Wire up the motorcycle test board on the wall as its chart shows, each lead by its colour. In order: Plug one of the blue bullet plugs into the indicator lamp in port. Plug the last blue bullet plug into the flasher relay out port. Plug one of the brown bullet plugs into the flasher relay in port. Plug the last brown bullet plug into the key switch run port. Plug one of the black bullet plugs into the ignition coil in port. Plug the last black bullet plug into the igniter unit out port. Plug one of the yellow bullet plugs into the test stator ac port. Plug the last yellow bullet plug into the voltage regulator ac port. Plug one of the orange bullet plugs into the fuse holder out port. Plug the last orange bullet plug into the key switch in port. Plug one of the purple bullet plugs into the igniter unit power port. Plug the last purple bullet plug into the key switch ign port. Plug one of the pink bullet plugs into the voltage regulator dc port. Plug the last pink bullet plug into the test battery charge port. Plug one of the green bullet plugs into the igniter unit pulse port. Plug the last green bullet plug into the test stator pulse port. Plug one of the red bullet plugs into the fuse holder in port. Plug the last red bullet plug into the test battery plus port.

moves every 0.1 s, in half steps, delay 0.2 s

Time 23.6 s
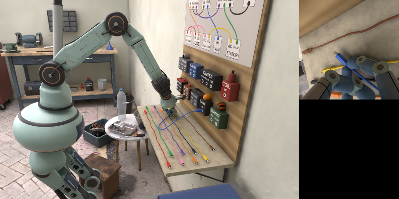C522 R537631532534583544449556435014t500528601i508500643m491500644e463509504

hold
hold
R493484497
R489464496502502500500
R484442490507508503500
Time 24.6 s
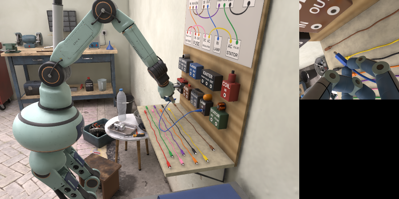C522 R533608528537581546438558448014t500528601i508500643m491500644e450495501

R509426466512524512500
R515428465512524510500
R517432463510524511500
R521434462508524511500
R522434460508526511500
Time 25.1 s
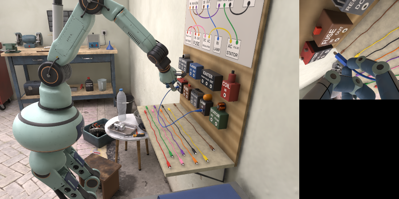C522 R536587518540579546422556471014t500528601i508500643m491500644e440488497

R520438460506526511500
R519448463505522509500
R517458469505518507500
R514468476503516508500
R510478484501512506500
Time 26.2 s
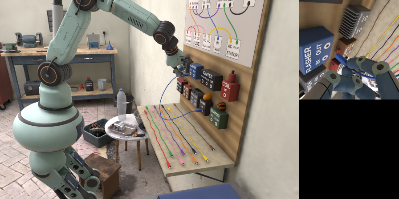C522 R542569506542581541412547497014t500528601i508500643m491500644e436485495

R515504508498496502500
R517504505498498502500
R517502504500498502500
R513500504
R512500502
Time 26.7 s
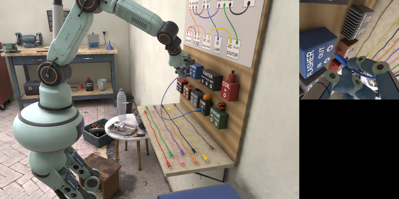C522 R546570507540582541411546494014t500528601i508500643m491500644e441488495

R512498502
R510498502
R512498502
hold
hold
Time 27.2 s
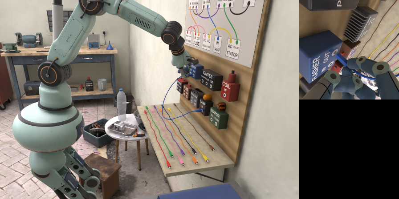C522 R548569508539582542411545494014t500528601i508501643m491501644e443490495

hold
hold
Rt500500502i485493489m516494490
hold
hold
Rt500500498i486495491
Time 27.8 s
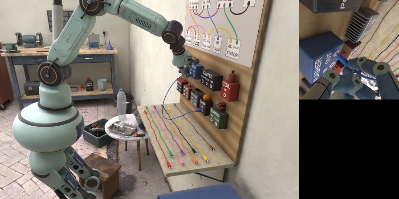C522 R549569508539582542411545494014t500528602i507501642m491501644e443490495

hold
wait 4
R511502504
R517504505
R521504505
R523502507
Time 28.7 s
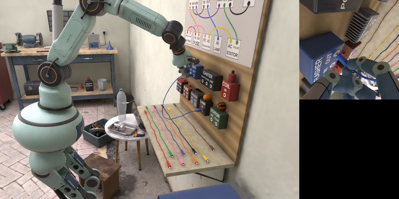C522 R549569508539582542411545494014t500528600i507502642m491502644e444490495

R523500507
R519502505
hold
hold
R507504503
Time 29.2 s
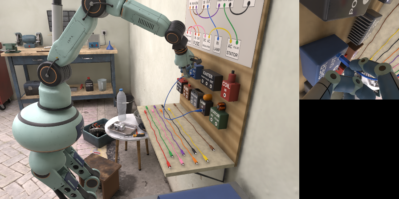C522 R551569508539582542411545494016t500528600i507506643m492506644e446492495

R498504502
R498504502
hold
hold
hold
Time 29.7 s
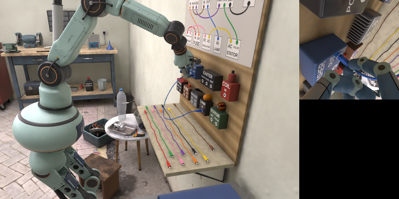C522 R550569508539582542411545494014t500528600i507502642m492502643e444491495

Ri503502500m497502500
Rt500499499i507504499m493504499
Rm493504499
Ri508504499m492504499
R500500500t500500501i510506503m491506502
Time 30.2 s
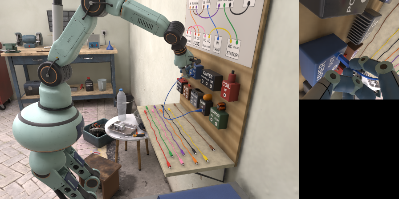C522 R551569508539582542411545494020t500528600i512505641m487505642e445491495

Ri506505504m495505503
Rt500501502i502503504m498503504
Rt500501502i499501503m501501503
hold
hold
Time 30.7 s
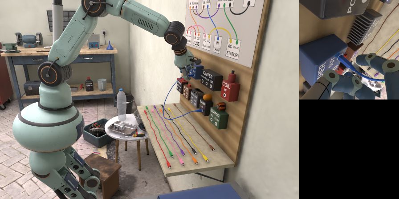C522 R551569508539582542411545494032t500528602i519510645m480510646e445491495

Rm501500500
hold
R498498498
R484488490500504500500
R470476476500508498500
R458478450499516496500
R452492426499524494500
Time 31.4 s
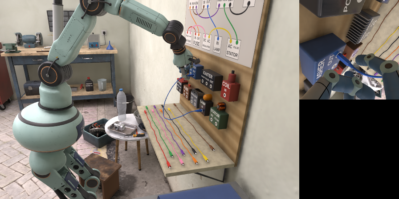C522 R548567506541582540411546497031t500529602i519510646m482510647e441488495

R461512417501530494500
R473530415499534494500
R485548415497536494500
R494558420495538495500
R500566423493538495500
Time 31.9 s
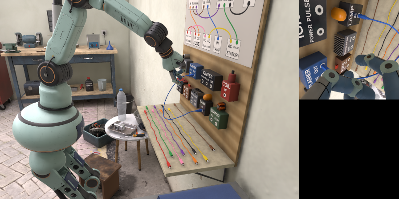C522 R539571484556579526417551521031t500529602i518510646m482510647e431483492

R504572422491538495500
R511576427488536498500
R516580435484534498500
R523584442482534499500
R531588449478534501500
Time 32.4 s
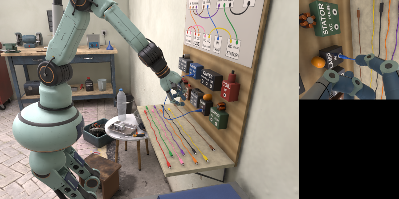C522 R541591463563578500430557542031t500529602i518510646m482510647e438488488

R541588463476530504500
R551590476474528504500
R561588487474526502500
R566584496474524502500
R569568504480520499500
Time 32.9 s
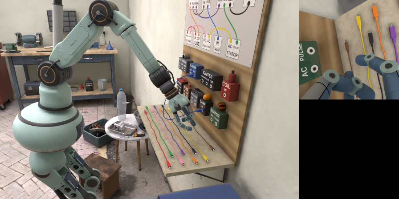C522 R552615452556576467441565548031t500529602i518510646m482510647e458504488

R566546510485512496500
R556526512491506493500
R542510512497500492500
R526502508
hold
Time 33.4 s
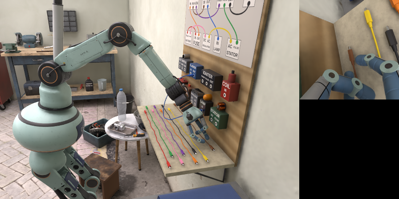C522 R567626452554570453447571546031t500529602i518510646m482510647e471522492

hold
hold
R507512495
R512524488500498498500
R508532487500498500500
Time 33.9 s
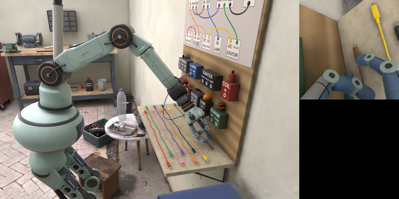C522 R568627452554569453448572546031t500529602i518510646m482510647e472524492

R500530490501500504500
R489520494505500507500
R483506495508500511500m500501500
R478504491508500511500i501504502m500504501
R480500491507498509500i502506503m501508501
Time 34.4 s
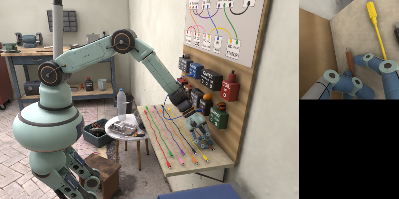C522 R567633450551573455444568547029t500529602i517508645m482507646e473527489

R483490495507498507500i504509503m501511501
R488480498505496503500i505510503m501512501
R495476505502488500500i506508502m499508501
R497476509500480498500i501499500m499498500
R499482508498480498500i498494498m499493500
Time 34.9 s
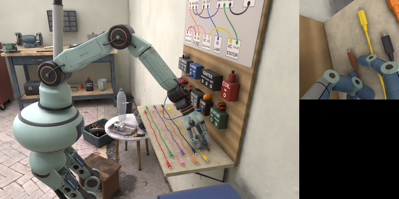C522 R564629449550577461439564548038t500529602i521517649m483519647e470521487

R499488508498486498500i497493498m499492499
R501492506500492498500
Ri498498499
hold
Rm500499500
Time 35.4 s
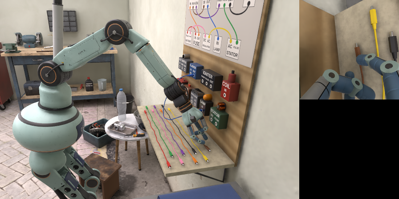C522 R564626451556576466435565540032t500529602i519511647m482511646e468518487

R500502500500502500500
R500506498500508500500
R501508496500516500500
R503512495500524500500
R505514495500528500500
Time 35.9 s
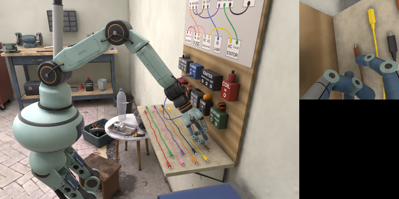C522 R564627451553576463438565544032t500529602i518511647m481510646e469519487

R503520495500526502500
R502522498500522502500
R500524498500512502500
R502520500
R500514500
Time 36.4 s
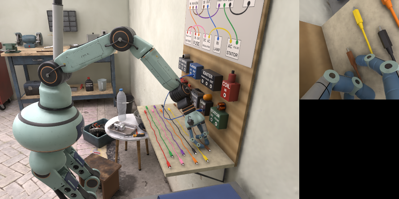C522 R564632449544577454447564556031t500529602i518510646m482510646e473526490

Ri502504502m500504502
R502510498500500502500i502508503m500507503
Ri503511504m500511504
Ri502514504m499514504
Ri489502500m512503500
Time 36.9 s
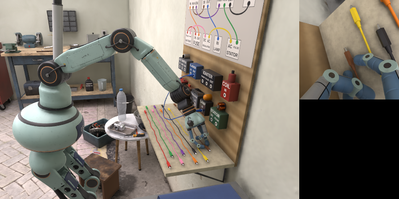C522 R564633450544577453447564556029t500529602i518508646m483508646e473527490

Ri484497494m517496493
hold
Ri494500497m507500496
Ri498504501m503503500
Ri499504501m504503499
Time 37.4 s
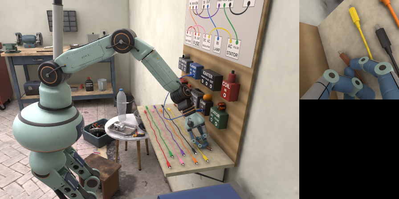C522 R564634449543577453447564556016t500529602i509505643m492504643e473527490

Rt500500499i500503502m505502499
hold
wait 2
R493488497
R483472496500500500500
R467452497t500500501i496500499m506500498
